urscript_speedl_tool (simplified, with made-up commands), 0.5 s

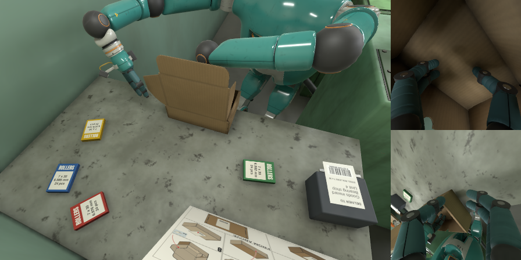R -211 470 509, 38 89 -27, -49 43 76, 39, tips 0 -29 145, 12 28 147, -12 27 147. L 21 559 500, 1 100 0, -92 1 -39, 63, tips 0 41 145, 12 -39 147, -12 -39 147. Base. Camera 1378, -4 81 58, 100 5 0

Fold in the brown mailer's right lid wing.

right: speedl(in_tool([-0.083, -0.013, 0.019, 0.09, -0.21, 0.06]), a=5)
right: rq_move(175)
right: set_thumb([0.000, 0.000, 0.000])
right: set_index([0.000, 0.000, 0.000])
right: set_middle([0.000, 0.000, 0.000])
left: speedl(in_tool([0.000, 0.000, 0.000, 0.00, 0.00, 0.00]), a=5)
left: rq_move(121)
left: set_thumb([0.000, -0.002, 0.000])
left: set_index([0.000, 0.000, 0.000])
left: set_middle([0.000, 0.000, 0.000])
set_base([0.000, 0.000, 0.000])
